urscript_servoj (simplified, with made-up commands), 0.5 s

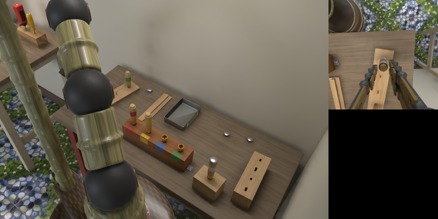R joints -69 39 16 80 0 44 55, 270 632 931, 0 0 -100, -25 97 0, 32. Torso joints 283. Camera -124 -368 1871, 46 53 -72, 76 -65 1
servoj([-1.2073, 0.6879, 0.2823, 1.3948, 0.0015, 0.7745, 0.9572])
rq_move(192)
set_torso([0.283])

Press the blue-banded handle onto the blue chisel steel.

rq_move(254)
